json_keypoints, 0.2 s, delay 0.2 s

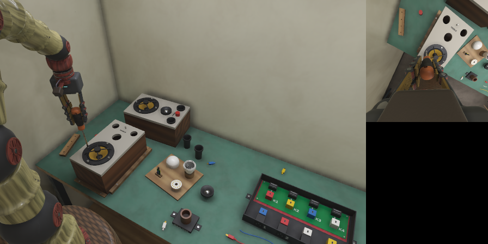R 377 313 298, -1 -3 -100, 64 -77 1, 31. Base. Camera -30 -477 954, 61 45 -65, 59 -81 0
{"arm": {"points": [378.0, 316.4, 417.7, 360.4, 332.7, 297.4, 392.7, 293.7, 298.1]}, "base": [0.0, 0.0, 0.000]}

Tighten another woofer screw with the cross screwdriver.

{"arm": {"points": [379.3, 313.1, 415.1, 378.7, 322.4, 295.0, 373.3, 302.5, 295.2]}, "base": [0.0, -0.1, 0.000]}
